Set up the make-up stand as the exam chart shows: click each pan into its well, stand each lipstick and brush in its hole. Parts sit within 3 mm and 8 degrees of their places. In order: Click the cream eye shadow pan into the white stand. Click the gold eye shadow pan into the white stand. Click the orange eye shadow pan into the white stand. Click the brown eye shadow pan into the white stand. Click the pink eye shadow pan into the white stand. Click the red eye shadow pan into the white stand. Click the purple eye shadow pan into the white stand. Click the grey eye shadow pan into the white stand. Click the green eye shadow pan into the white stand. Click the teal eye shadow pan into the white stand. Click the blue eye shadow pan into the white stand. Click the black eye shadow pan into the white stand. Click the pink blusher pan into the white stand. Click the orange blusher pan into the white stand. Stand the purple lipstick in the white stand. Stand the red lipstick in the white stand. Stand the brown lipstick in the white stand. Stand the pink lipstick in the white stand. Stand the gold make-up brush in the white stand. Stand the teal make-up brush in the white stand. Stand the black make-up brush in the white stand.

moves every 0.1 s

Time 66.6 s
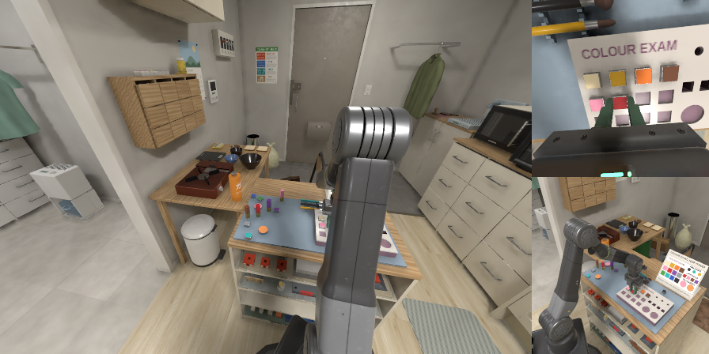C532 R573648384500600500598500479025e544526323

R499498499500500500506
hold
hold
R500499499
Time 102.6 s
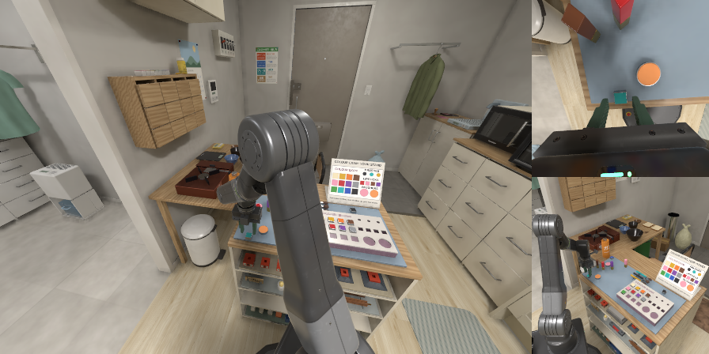C532 R482650379500600500598500481042e505527317

R500511499
R501509499
R501507499
R501505499
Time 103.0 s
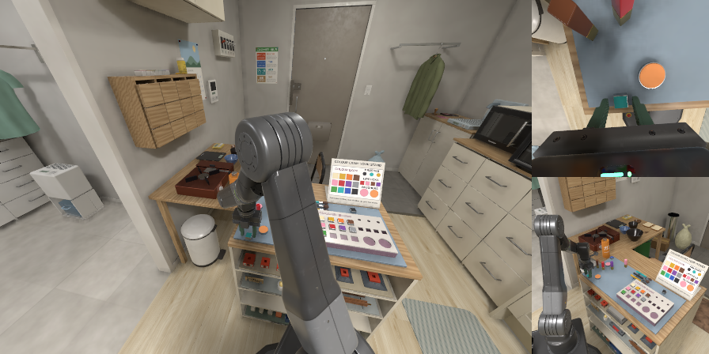C532 R482654379500600500598500481042e503528319

hold
hold
R500499499500499500460
R500499500500499500460
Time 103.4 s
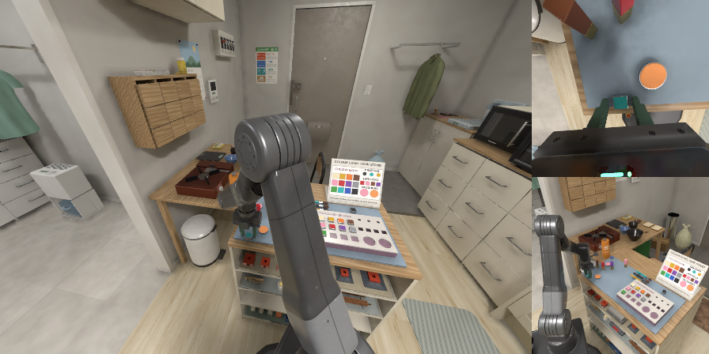C532 R482655379500600500598500482042e503529319

R500500500500500500460
hold
R501499499
R501499499500500500475
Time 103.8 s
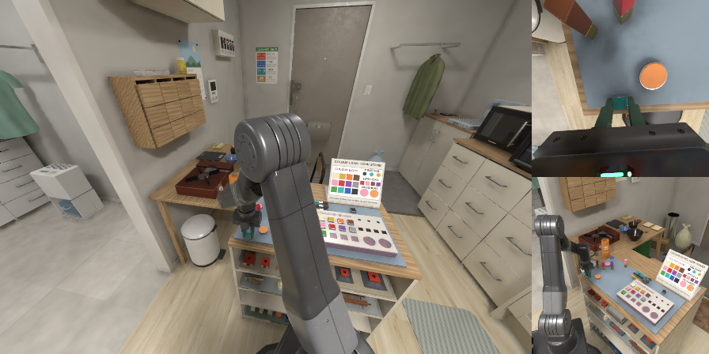C532 R482655379500600500598500482025e503529319

hold
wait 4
R501493499
R504487499
R516483499
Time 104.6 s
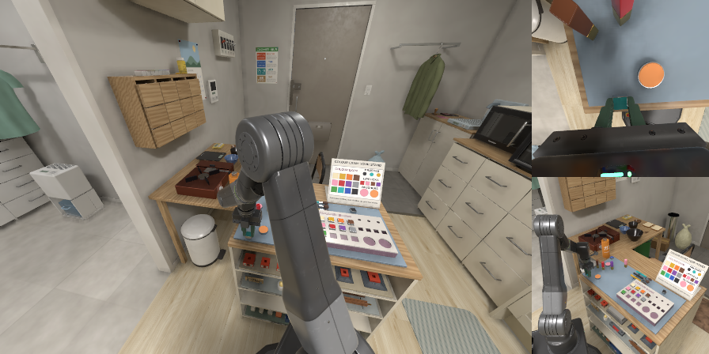C532 R483652379500600500598500482025e504527318

R530483498
R543485498
R551487497
R556490497500501499500
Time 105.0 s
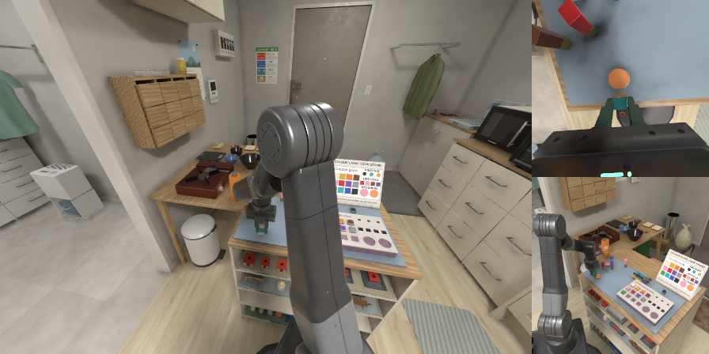C532 R499646378499600500598501482025e514523313

R557492496
R557493497
R557493497
R557493497
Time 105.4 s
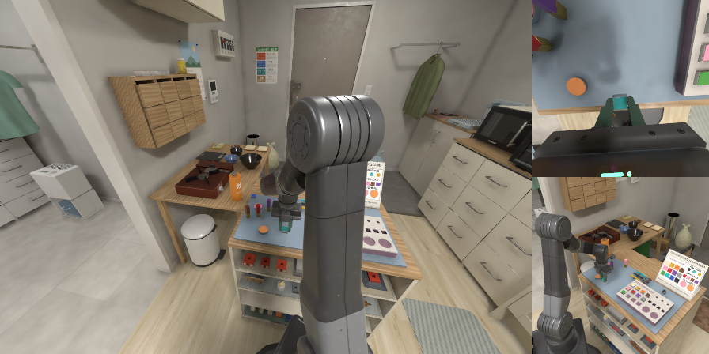C532 R524643377500600500598500481025e524520310

R557494496
R557494496500501500500
R557495496
R557496497
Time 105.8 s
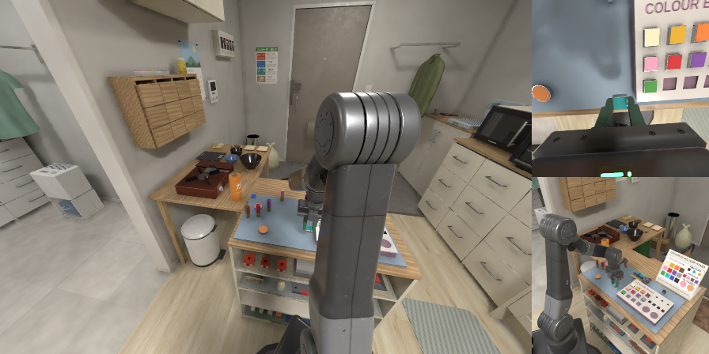C532 R548641375499600500598501480025e533519309

R555498497
R548502497
R539506498
R524509499500501499500
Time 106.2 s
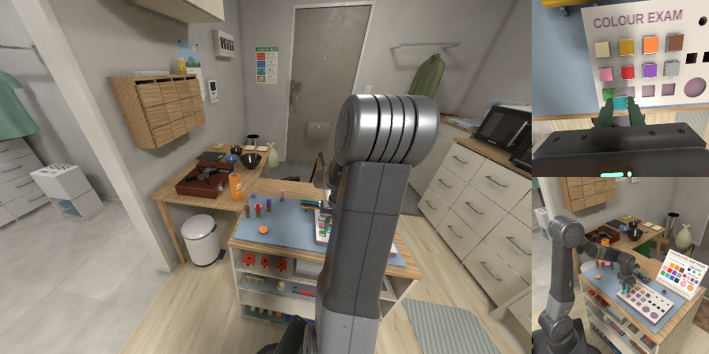C532 R568641374499600500598501480025e540520311

R510510499
R502506499
hold
hold
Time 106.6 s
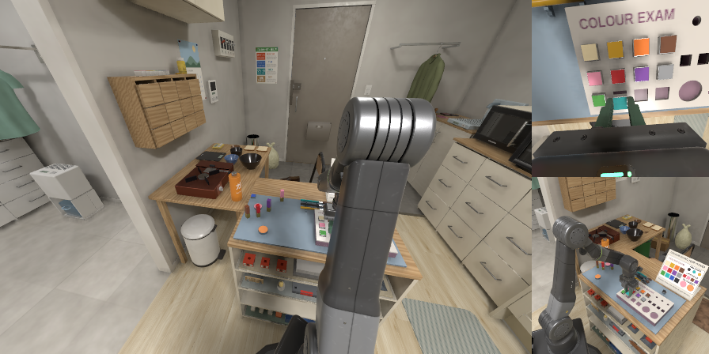C532 R571644374500600500598500479025e542521313

R500503500
R500506500501499499500
R500508499
R500508499
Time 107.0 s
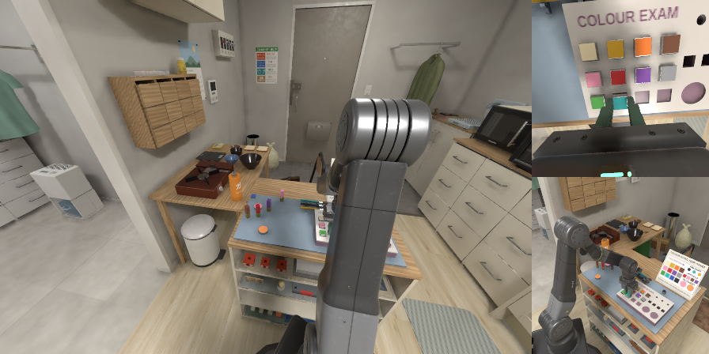C532 R571647374501600501598499480025e542522315

R500508500
R500507500
R500507499
R500509499
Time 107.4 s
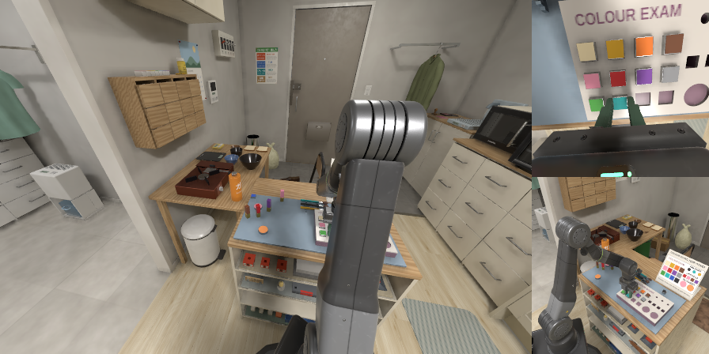C532 R571649374501600501598499480025e542523317

R500509499
hold
hold
R500503499
R500498499
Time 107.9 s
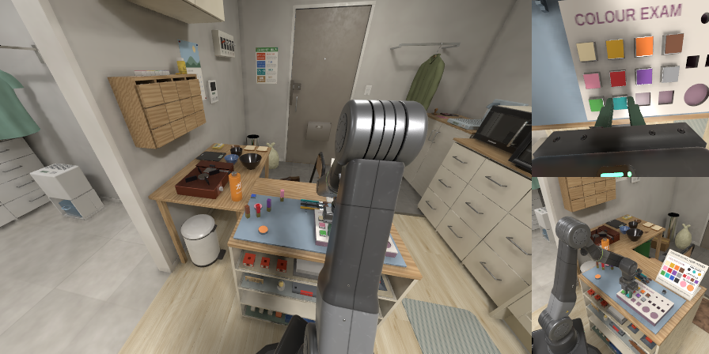C532 R571648374501600501598499480025e542523317

R500496499
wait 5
R500497499
R500498499
hold
hold
R500498499500500500510
R500498499500500500506
hold
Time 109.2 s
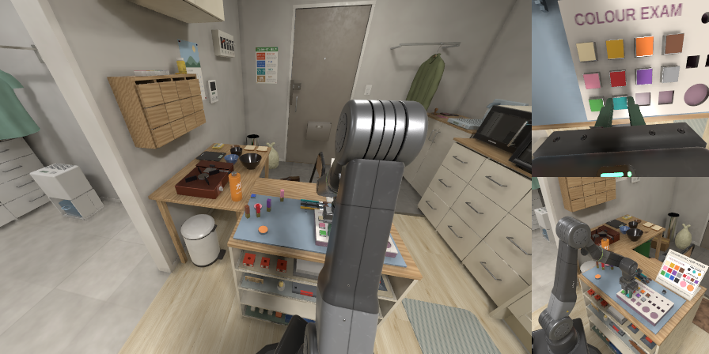C532 R571648374501600500598499480025e542523316

hold
hold
hold
hold
hold
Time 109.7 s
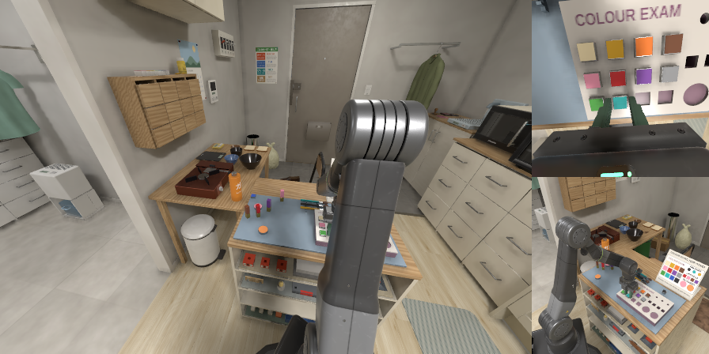C532 R571648374501600500598499480031e542523316

R499494499
R498488501
R491482507
R482480515
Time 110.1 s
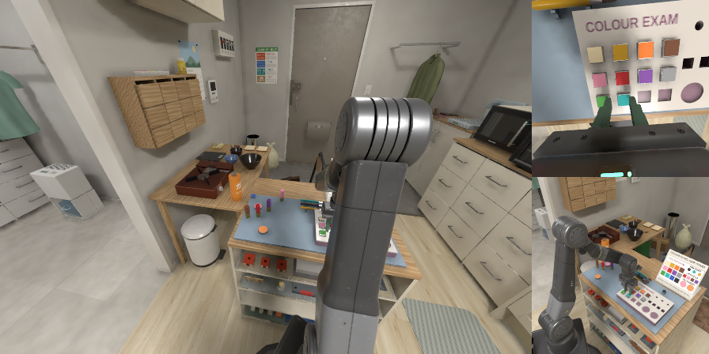C532 R568643376501600500598499480031e541521314

R471482524
R463487531500499501511
R459492534
R459495535
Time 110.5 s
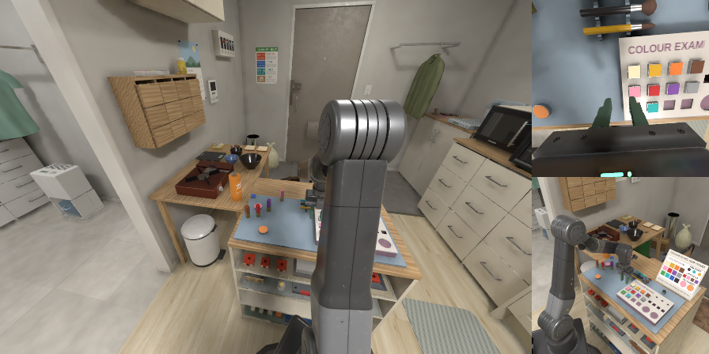C532 R552638389500600500598500481031e535523317

R459496534
R459497534
R459498535501499500500
R459498535
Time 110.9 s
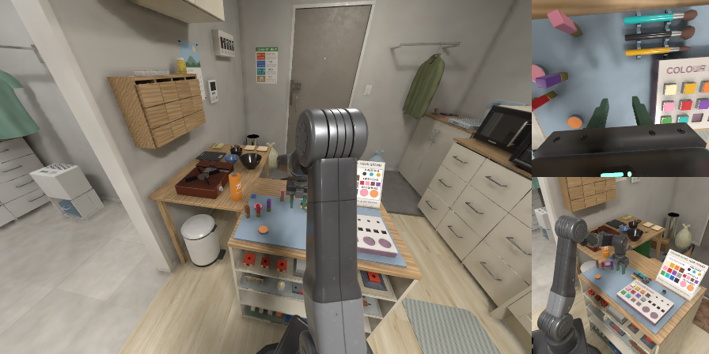C532 R535637405501600500598499482042e528527326

R458498535
R459497534500499501500
R459497534
R459498534
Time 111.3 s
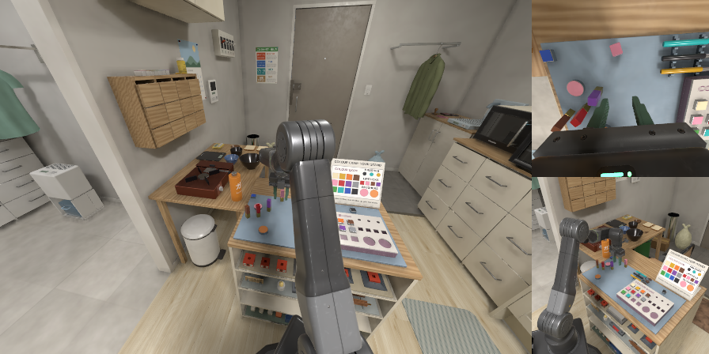C532 R517636420500600500598500483042e520535336

R459498534501499500500
R459498534
R459500535
R459504535
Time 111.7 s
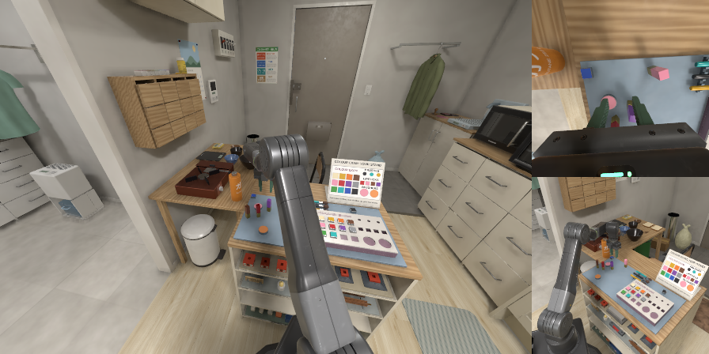C532 R501636434501600500599499483042e511546347

R461509533500499501500
R463515530
R472522523
R481526515
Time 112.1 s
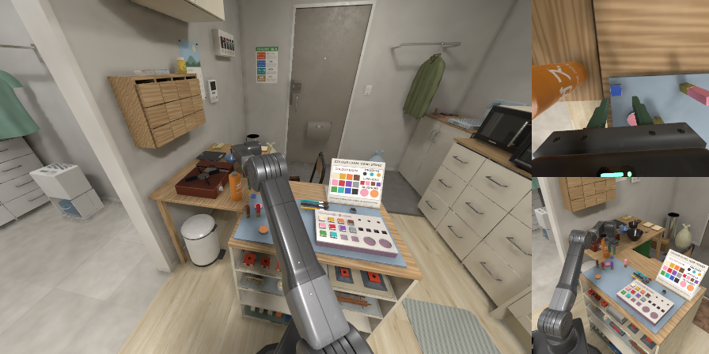C532 R485644448500600499599500484042e502563358

R492522507
R498515501
R500506499
hold
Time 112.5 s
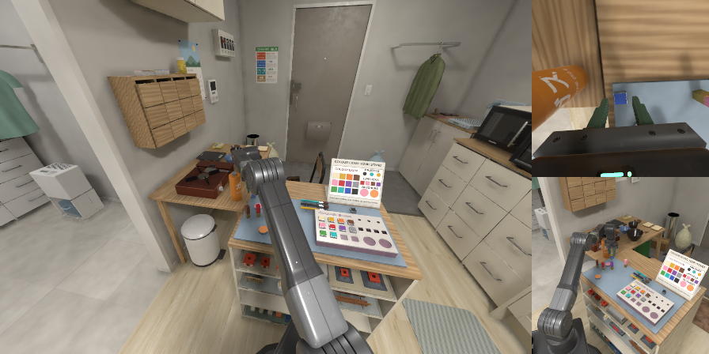C532 R484650449500600500599500484042e500568360

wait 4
R501498498
hold
hold
hold
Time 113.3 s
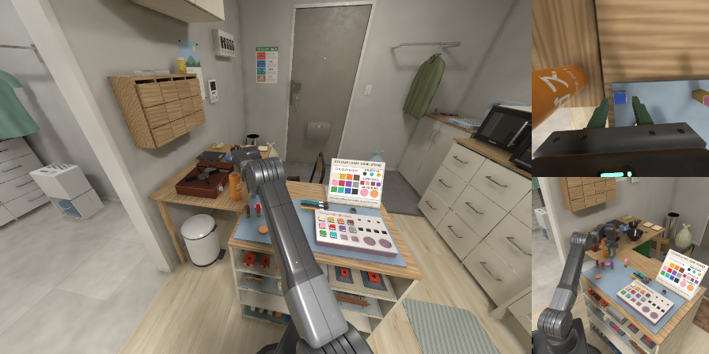C532 R484649449500600500599500484042e501568360

R499504498
R499508498
R500510498
R500509498
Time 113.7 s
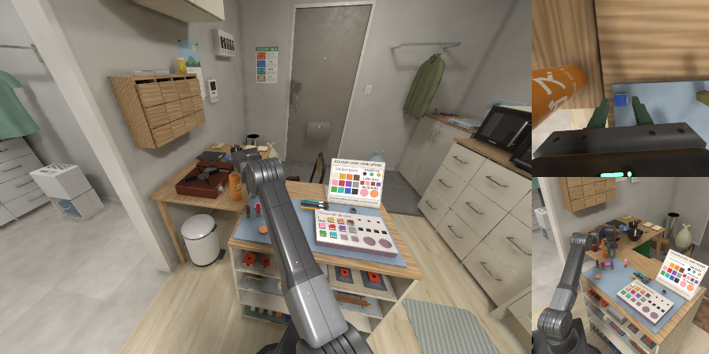C532 R484653449500600500599500484042e500569361

R500507498
R500504499
hold
hold
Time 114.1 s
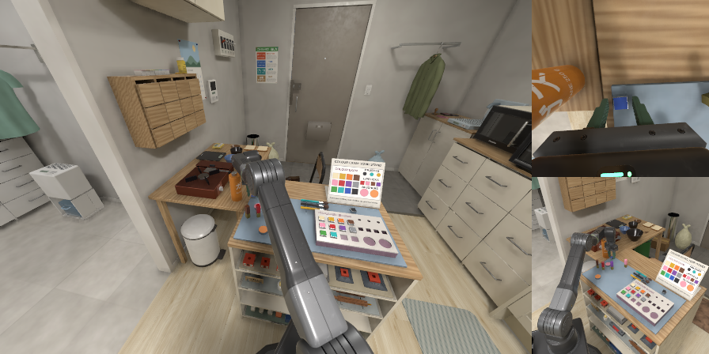C532 R484655449500600500599500484042e500569361

R500498499500500500460
R500499499500500500460
R500499499501500500460
hold
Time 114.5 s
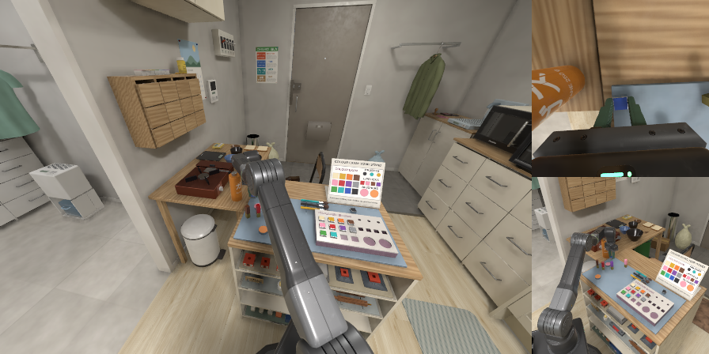C532 R484655449500600501599500484025e500569361

R500498498500500500473
hold
hold
R501499499
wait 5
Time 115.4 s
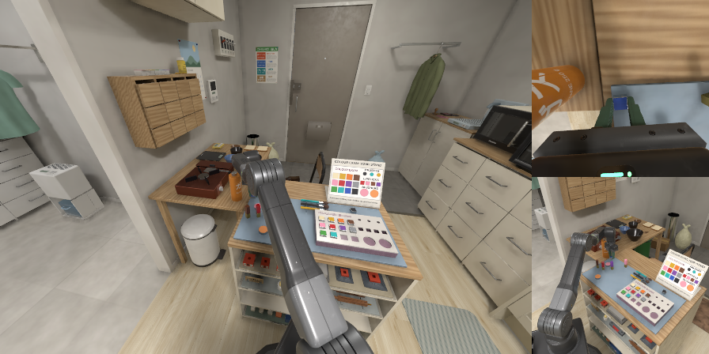C532 R484655449500600500599500484025e500569361

R500493499
R501486498
R504474495
R509465492
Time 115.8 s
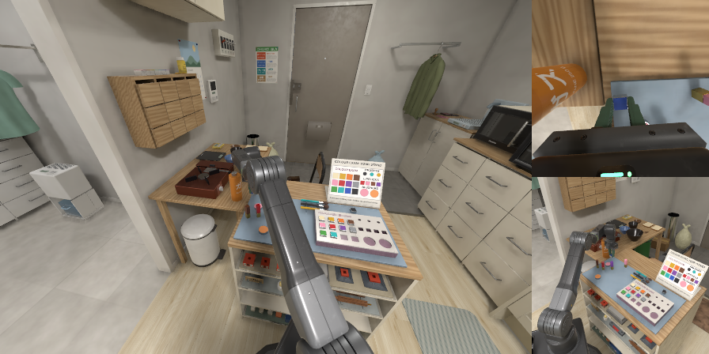C532 R485650448500600500599500484025e501566359

R520462484
R530467476
R537475470
R540484467500501499500
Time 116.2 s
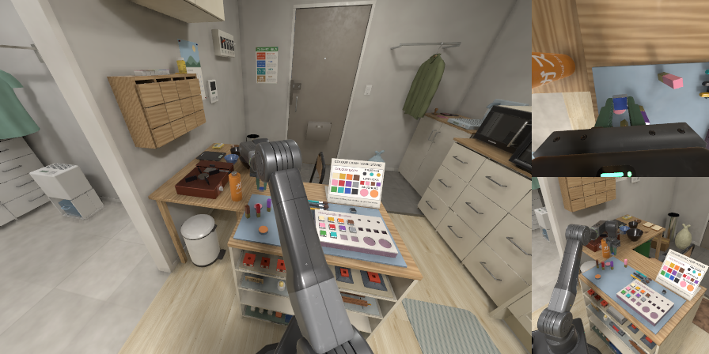C532 R498635437500600501599500484025e508551350

R543491466
R543495465
R543497465499501500500
R543498465
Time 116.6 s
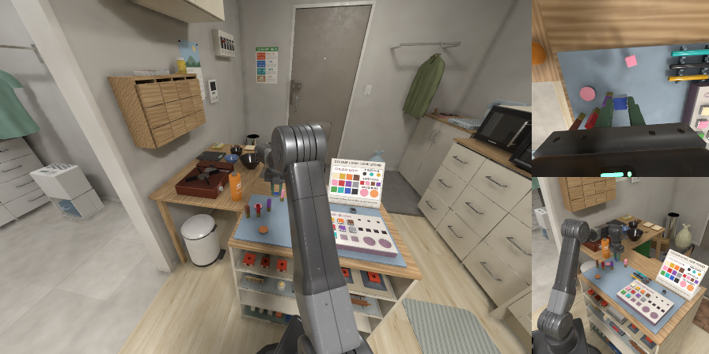C532 R516634423500600500599500483025e518538339

R543499465
R543499465
R543499465500501500500
R544499465
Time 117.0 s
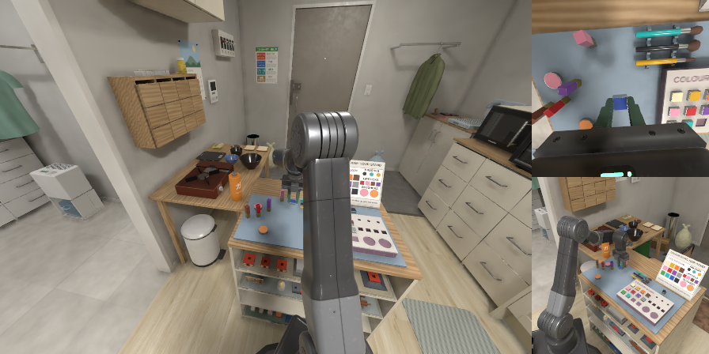C532 R535634408500600500598500482025e526529329

R544499465
R543499465
R543499466500501499500
R543499465
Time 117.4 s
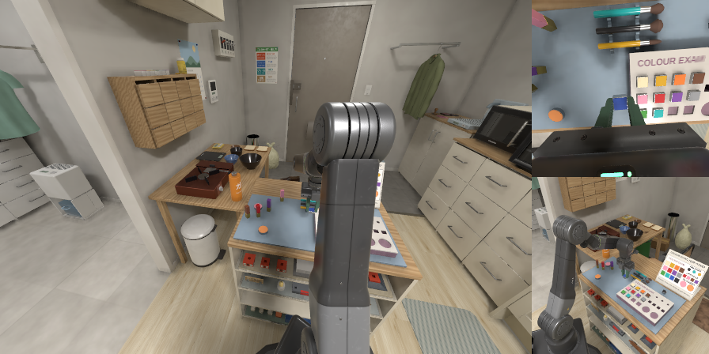C532 R553634393500600501598500481025e534524320

R543500465
R543502465
R543505466500501500500
R541508467
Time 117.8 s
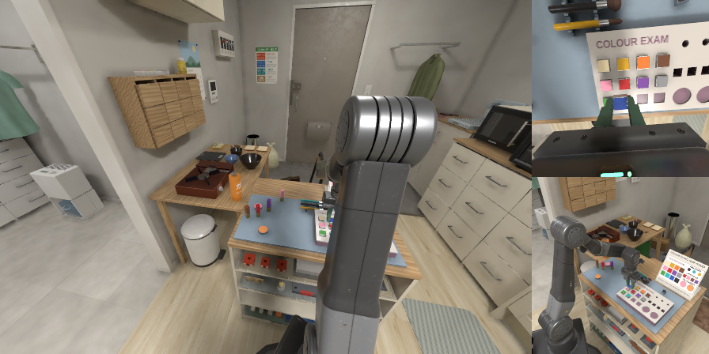C532 R569635381500600501598501481025e541521312

R535514473
R526518479
R514518488
R505513496
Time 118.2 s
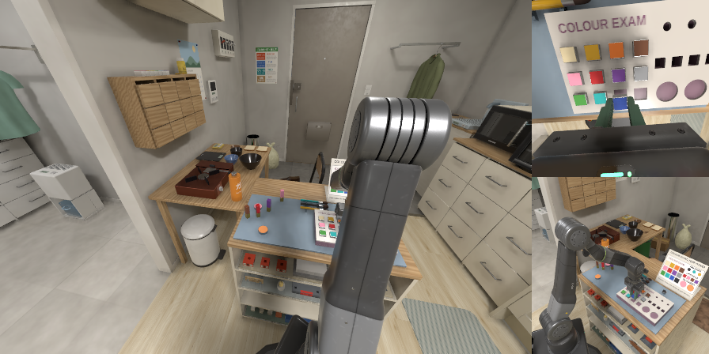C532 R581643371500600500598500480025e545521312

R500507499
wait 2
R500499499
hold
R500503500500501500500
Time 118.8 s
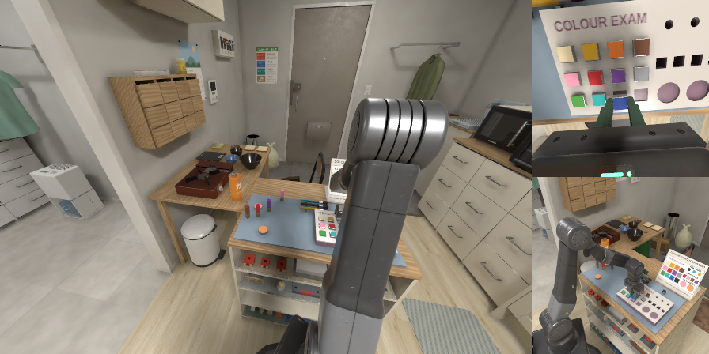C532 R581644371500600500598500480025e546522313

R500506500499501500500
R500508500
R500507500
R500507499
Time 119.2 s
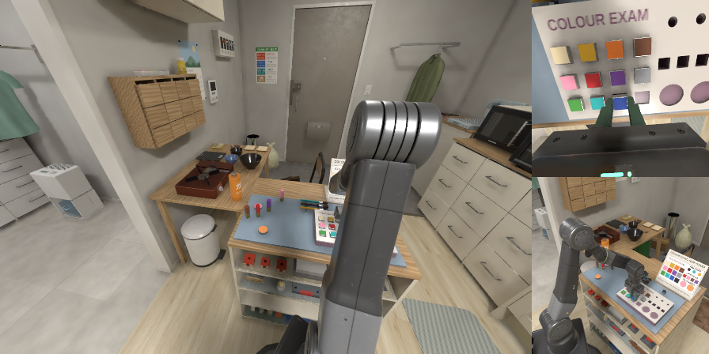C532 R581647372500600499598500479025e547523316

R500507499
R500507499
R500508499
R500509499
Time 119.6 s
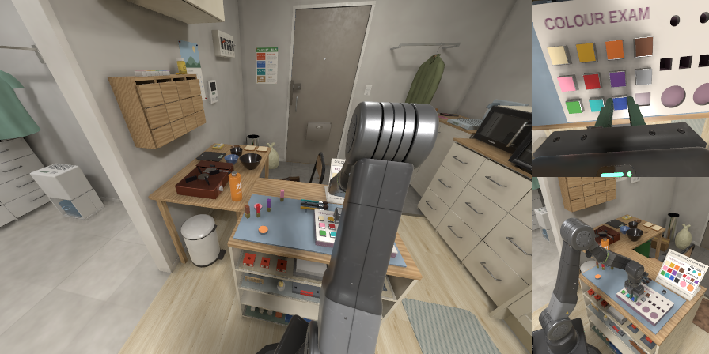C532 R581649372500600500598500480025e547524317

hold
hold
R500502499
R500497499
R500496499
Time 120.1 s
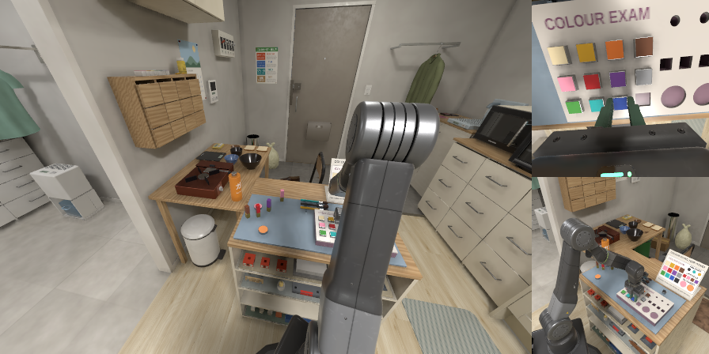C532 R581648372500600500598500479025e547523317

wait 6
R500497499
hold
hold
R500497499500500499510
R500497499500500499506
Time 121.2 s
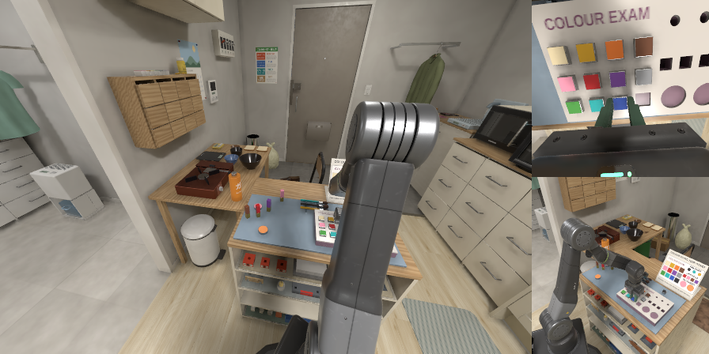C532 R581648372500600500598500479025e547523317

hold
hold
hold
hold
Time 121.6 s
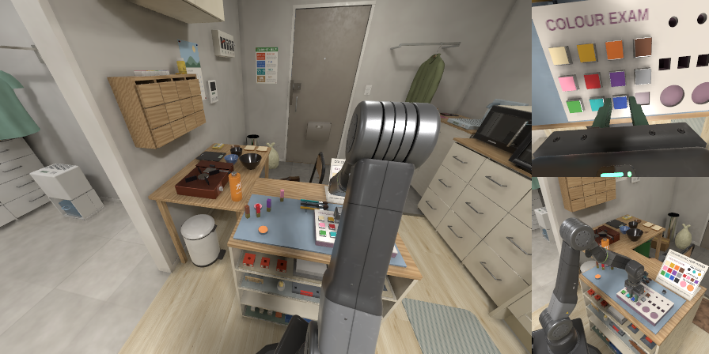C532 R581648372500600500598500479031e547523316

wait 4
R500500499
R499501499
hold
hold
